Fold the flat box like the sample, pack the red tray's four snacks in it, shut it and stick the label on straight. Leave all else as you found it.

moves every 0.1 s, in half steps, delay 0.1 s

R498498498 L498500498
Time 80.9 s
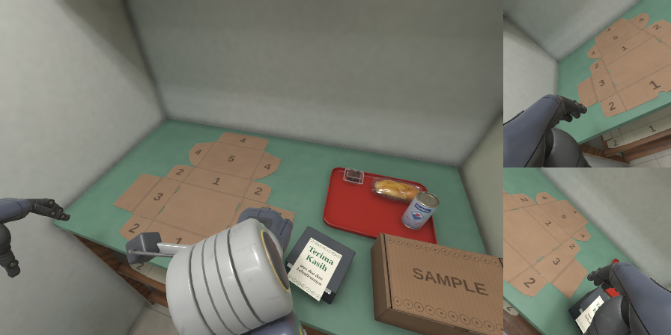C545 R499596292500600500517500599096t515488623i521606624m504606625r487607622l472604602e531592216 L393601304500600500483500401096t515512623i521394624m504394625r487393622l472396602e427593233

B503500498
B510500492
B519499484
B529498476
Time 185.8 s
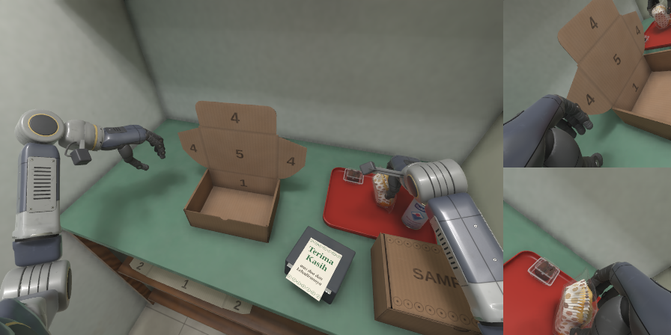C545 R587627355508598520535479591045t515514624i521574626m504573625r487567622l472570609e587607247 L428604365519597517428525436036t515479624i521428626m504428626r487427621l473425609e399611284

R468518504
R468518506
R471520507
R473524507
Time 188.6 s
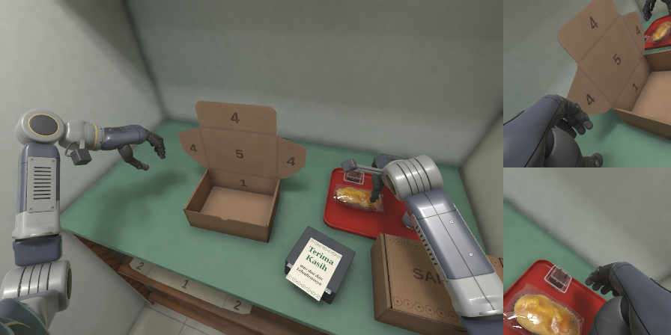C545 R578626357507598519535479591081t514499624i521595625m504595625r487596621l472596607e584606250 L428604365519597517428525436036t515479624i521428626m504428626r487427621l473425609e399611284

R498552492500498500500m500499500
R499550496t500502500i500498500m500498500e495516487
R501546496i500499500m500499500e495512489
R501540498t500499500i500498500m500498500e494512491
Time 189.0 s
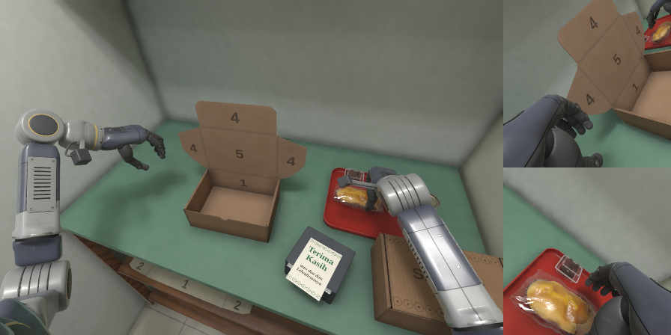C545 R578638356507598519534479592076t515502624i521593625m504594625r487593621l472594608e582611247 L428604365519597517428525436036t515479624i521428626m504428626r487427621l473425609e399611284

R501524498t500499500i500499500e495506497
hold
hold
hold
Rt500509500i500492500m500492500r500491500l500492502
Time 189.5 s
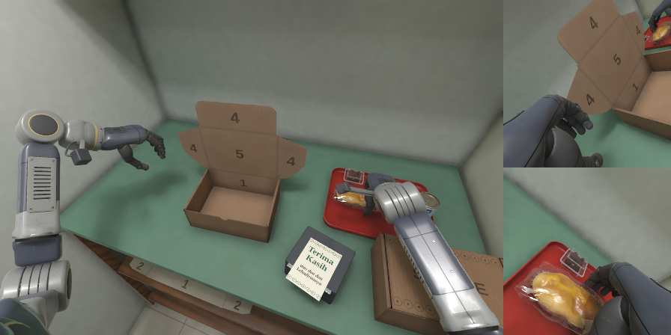C545 R578642356507598519534479592076t515502624i521592625m504592625r487593621l472594608e582612246 L428604365519597517428525436036t515479624i521428626m504428626r487427621l473425609e399611284

R500498498t500512500i500488500m500488500r500488500l500488502
Rt500512500i500488500m500488500r500488500l500489501
Rt500501500i500499500m500499500r500495500l500497500
Rt500506500i500498500m500499500r500496500l500498500
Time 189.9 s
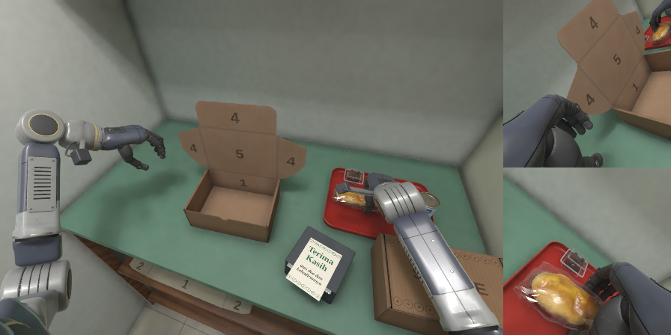C545 R578642356507598519534479592055t515512624i521582626m504581626r487581622l472581610e581612246 L428604365519597517428525436036t515479624i521428626m504428626r487427621l473425609e399611284

Ri500497500r500497500l500498500
Rr500497500
Rt500505500m500497500r500497500l500498500
Rt500505499i500497499r500497500l500498500
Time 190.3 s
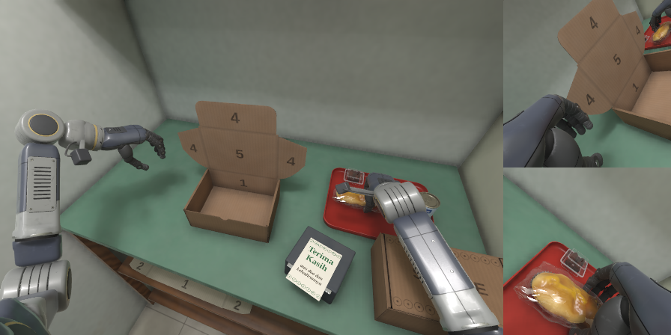C545 R578642356507598519534479592053t515514625i521581626m504582626r487578622l472579610e582612246 L428604365519597517428525436036t515479624i521428626m504428626r487427621l473425609e399611284

Rt500505499m500497499r500497500l500498500
Rt500506500i500496500r500497500l500498500
Rt500505500m500497500r500497500l500498500
Rt500505500
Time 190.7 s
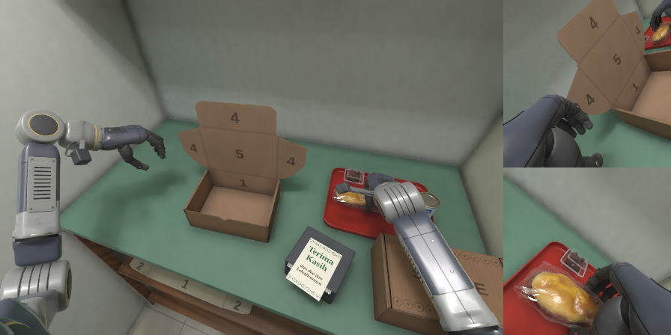C545 R578642356507598519534479592048t516516624i521579625m504579625r487576622l472577610e582612246 L428604365519597517428525436036t515479624i521428626m504428626r487427621l473425609e399611284

Rt500506499i500497500m500497500r500497500l500498500
R501490498
R501476498i500497499m500497499
R501462498l500499500
R501454498i500497500
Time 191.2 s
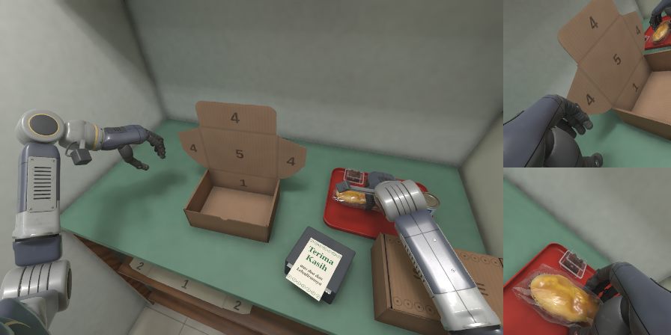C545 R578639356507598519534480592047t516516624i521577625m504579625r487574622l472575610e582611246 L428604365519597517428525436036t515479624i521428626m504428626r487427621l473425609e399611284

R499450496
R500444498m500497500
R500444498r500498500
R500450498
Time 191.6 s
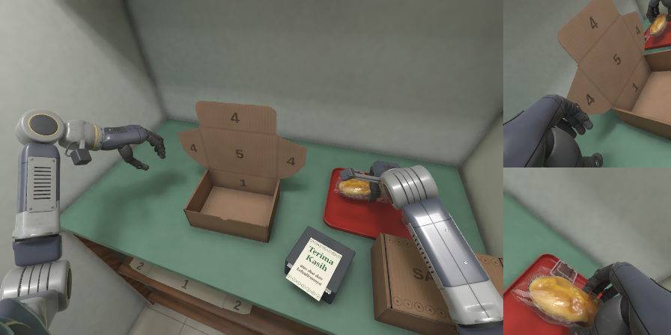C545 R578629356507598519534479592046t516516624i521576625m504578625r487574622l472574610e583608248 L428604365519597517428525436036t515479624i521428626m504428626r487427621l473425609e399611283

R501466496t499507500
Rl500499500e507488504
R501496498
Rm500496499r500497499
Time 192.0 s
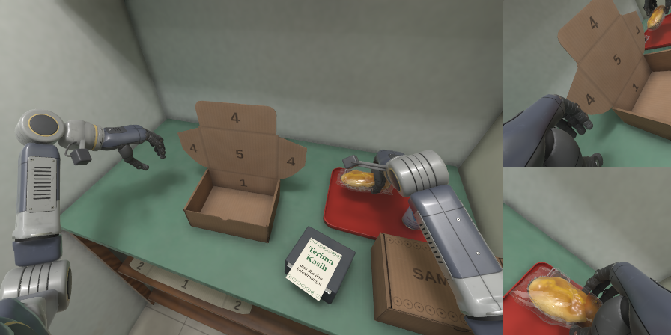C545 R578622356507598519534480592046t516516625i521576625m504578626r487573622l472574610e585605250 L428604365519597517428525436036t515479624i521428626m504428626r487427621l473425609e399611283

Rt500506499l500499500
R499492496t500505499
R495468495502496500500t499503500i500499500m500498500
R481448490502488500500t499504500m500498500
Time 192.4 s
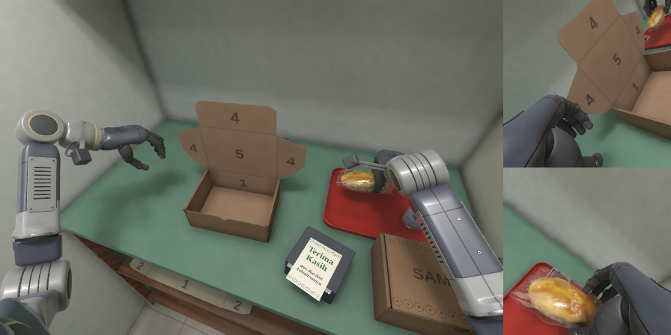C545 R578621356507598519534480592046t516515625i521576625m504578625r487572622l472573610e585605250 L428604365519597517428525436036t515479624i521428626m504428626r487427621l473425609e399611283

R451454477502472501500t499506500m500497500
R423472465505458503500t500507499i500498499
R410486461505450503500t500506499
R405492460505446503500i500499500e503514481
